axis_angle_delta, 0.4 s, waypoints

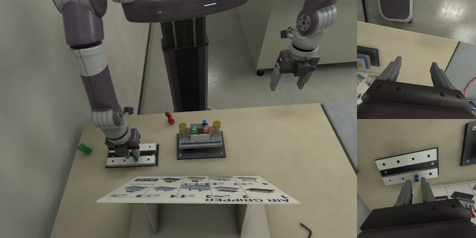R 489 -264 77, -1 0 -100, 11 99 0, 26. L 386 279 193, 1 0 -100, 12 99 0, 76. Base. Camera 837 -75 719, -59 -2 -81, 11 99 -10

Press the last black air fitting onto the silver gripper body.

right position: 0.0 0.1 -0.3; gripper: 2.3
base: 0.0 0.0 0.0
